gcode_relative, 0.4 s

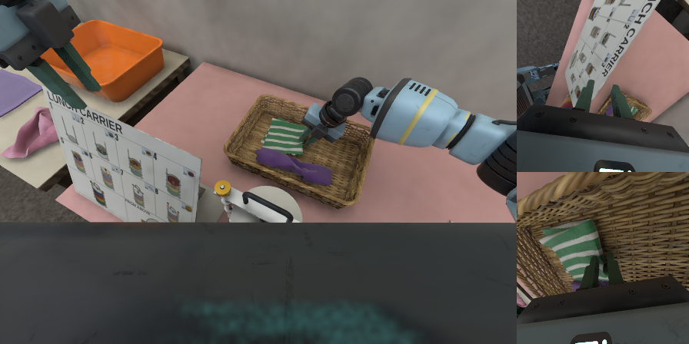R 569 -151 836, 15 32 -94, -41 -84 -35, 16. L 417 275 1142, 0 0 -100, 99 -16 0, 31. Base. Head 0 60. Camera 150 0 1354, 50 0 -87, 0 -100 0

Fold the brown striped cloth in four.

T1 G91 G1 X-7.9 Y-17.1 Z9.9
